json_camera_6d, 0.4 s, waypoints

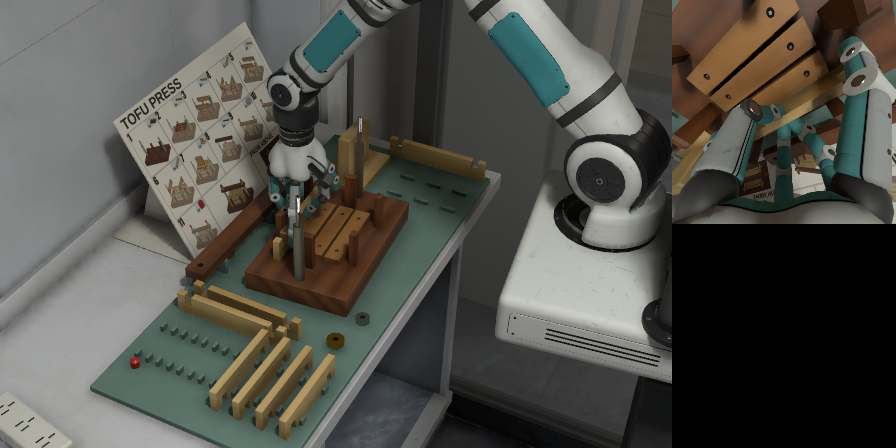R -63 -27 1841, 2 79 61, -92 -23 32, 7, tips 0 -13 146, 89 -29 145, 6 9 146, -7 9 146, -89 -29 145. Base. Camera 1960, 0 -79 -61
{"arm": {"position": [-0.063, -0.027, 1.841], "rotation": [-0.391, 0.565, -0.726, -0.920, -0.226, 0.320], "gripper": 0.007, "thumb": [0.000, -0.013, 0.146], "index": [0.089, -0.029, 0.145], "middle": [0.006, 0.009, 0.146], "ring": [-0.007, 0.009, 0.146], "little": [-0.089, -0.029, 0.145]}, "base": [0.000, 0.000, 0.000]}

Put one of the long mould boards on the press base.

{"arm": {"position": [-0.063, -0.025, 1.842], "rotation": [-0.392, 0.565, -0.726, -0.920, -0.227, 0.319], "gripper": 0.011, "thumb": [0.000, -0.014, 0.146], "index": [0.089, -0.028, 0.145], "middle": [0.007, 0.010, 0.146], "ring": [-0.008, 0.010, 0.146], "little": [-0.089, -0.029, 0.145]}, "base": [0.000, 0.000, 0.000]}
